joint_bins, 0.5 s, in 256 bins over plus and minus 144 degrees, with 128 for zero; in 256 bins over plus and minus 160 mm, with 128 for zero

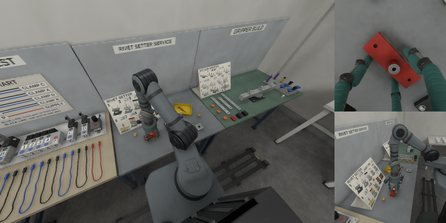R joints 10 -33 46 134 -20 1 132, 464 76 17, 0 0 -100, 100 2 0, 76. Torso joints 792. Camera 12 138 823, 60 -26 -75, -40 -92 0

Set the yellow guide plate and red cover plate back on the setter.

128 128 128 128 128 128 128 100 127
